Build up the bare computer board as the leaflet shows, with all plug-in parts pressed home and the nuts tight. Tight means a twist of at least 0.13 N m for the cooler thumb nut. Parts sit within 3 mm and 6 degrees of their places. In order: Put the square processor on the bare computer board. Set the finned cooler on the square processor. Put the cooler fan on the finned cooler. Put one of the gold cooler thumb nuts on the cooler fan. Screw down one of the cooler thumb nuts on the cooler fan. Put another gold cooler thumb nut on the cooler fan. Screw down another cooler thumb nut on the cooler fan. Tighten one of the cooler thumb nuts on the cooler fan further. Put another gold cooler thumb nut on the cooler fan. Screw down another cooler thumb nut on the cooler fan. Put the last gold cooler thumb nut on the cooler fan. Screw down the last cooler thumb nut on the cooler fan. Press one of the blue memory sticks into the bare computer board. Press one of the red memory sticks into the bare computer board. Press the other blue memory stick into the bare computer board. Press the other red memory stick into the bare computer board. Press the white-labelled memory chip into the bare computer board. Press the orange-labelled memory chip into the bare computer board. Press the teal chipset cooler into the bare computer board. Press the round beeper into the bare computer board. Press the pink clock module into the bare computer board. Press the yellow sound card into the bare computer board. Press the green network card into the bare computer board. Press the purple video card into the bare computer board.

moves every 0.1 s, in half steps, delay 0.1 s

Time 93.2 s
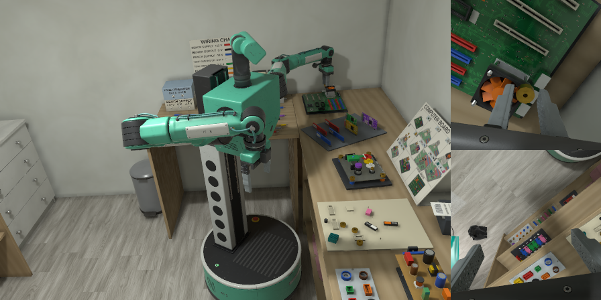C530 R507680507499600500557500582110e416634522 L637745846501600499451501587030e560687795

L498496498500384500500
L498496500500384500500
L498498500500384498500
L498498500500384498500e500514500
L498498500498384500500
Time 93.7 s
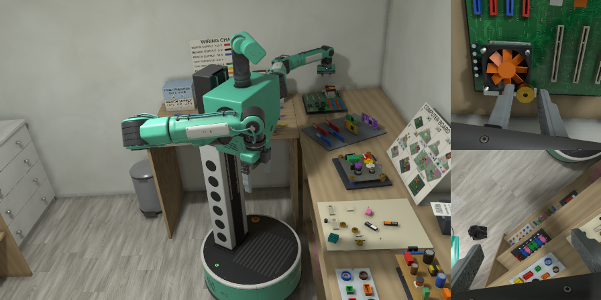C530 R507680507499600500557500582110e416634522 L637745846501600500400501497030e559689795

L498498500498384500500
L498498500500384500500
L498496500500384500500
L498496498500384500500
L498498498500384500500
